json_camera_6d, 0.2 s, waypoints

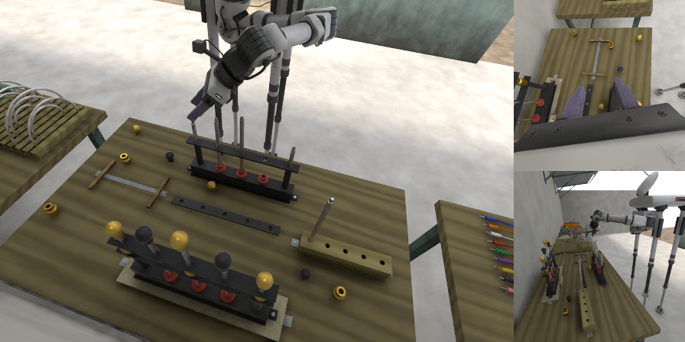R -162 -163 655, -71 45 55, -2 -78 62, 53. Base. Camera 1556, 5 -62 -78
{"arm": {"position": [-0.162, -0.163, 0.655], "rotation": [-0.704, -0.433, -0.563, -0.015, -0.783, 0.621], "gripper": 0.053}, "base": [0.000, 0.000, 0.000]}

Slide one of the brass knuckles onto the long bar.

{"arm": {"position": [-0.217, -0.156, 0.643], "rotation": [-0.697, -0.336, -0.633, -0.180, -0.773, 0.609], "gripper": 0.053}, "base": [0.000, 0.000, 0.000]}
